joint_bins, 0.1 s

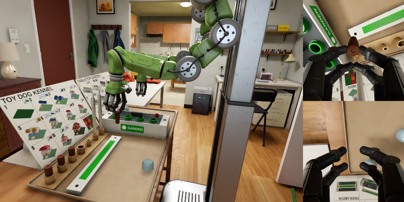R joints 12 -23 66 49 143 113 42, 457 -275 127, 0 0 -100, 0 100 0, 24, tips 18 -20 146, 18 20 147, -18 20 147, -18 -20 146. L joints 1 -29 59 72 42 -119 -71, 443 195 160, 10 -2 -99, 36 93 1, 18, tips 19 16 146, 18 -18 146, -18 -6 143, -18 7 143. Torso joints 828. Base. Camera 82 923 453, 23 -93 -29, -97 -25 3

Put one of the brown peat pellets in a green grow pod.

128 128 128 128 128 128 128 49 128 128 128 128 128 128 128 128 128 128 128 128 116 137 130 118 126 127 145 6 128 128 128 128 128 128 128 128 128 128 128 128 128 128 128 128
